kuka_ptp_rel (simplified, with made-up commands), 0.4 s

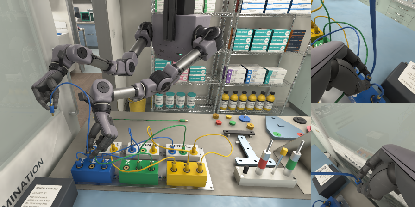R joints 59 -17 61 1 -72 52, 767 -26 221, 19 68 -71, 91 -39 -13, 0, tips 12 35 124, 21 56 126, 5 45 63, -12 43 56, -28 40 51. L joints 52 -19 43 -56 -76 134, 754 176 115, 71 -1 -71, 15 -97 17, 1, tips 13 -34 125, 21 -55 126, 5 -45 63, -12 -43 56, -28 -40 51. Torso joints 543. Base. Camera 952 608 537, -67 -56 -48, -64 77 1

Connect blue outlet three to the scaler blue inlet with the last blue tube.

R: PTP_REL {A1 0.09, A2 0.00, A3 -0.16, A4 0.01, A5 0.08, A6 0.03}
R: SET_thumb({thumb_x -0.5, thumb_y -2.4, thumb_z 1.0})
R: SET_index({index_x 0.1, index_y 1.6, index_z 0.4})
L: PTP_REL {A1 -0.11, A2 0.05, A3 0.02, A4 0.00, A5 0.10, A6 0.03}
L: GRIP(0.0)
